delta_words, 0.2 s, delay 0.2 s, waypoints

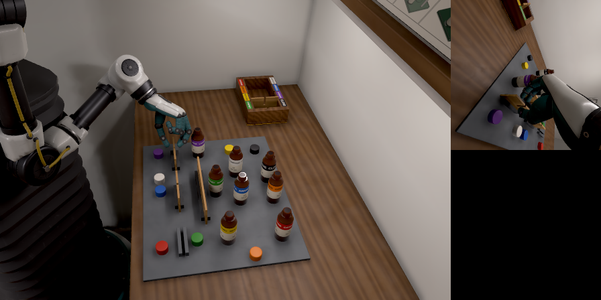R -122 667 764, 7 88 -47, 99 0 15, 19, tips 15 29 124, 24 64 125, 6 64 125, -10 40 66, -21 39 59. Base. Camera 735, 2 67 74, 100 -3 0

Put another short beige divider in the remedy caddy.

R down 10 tipaway 0 close 7t500504500i500496500m500496500r500500500l500500500 B500500500
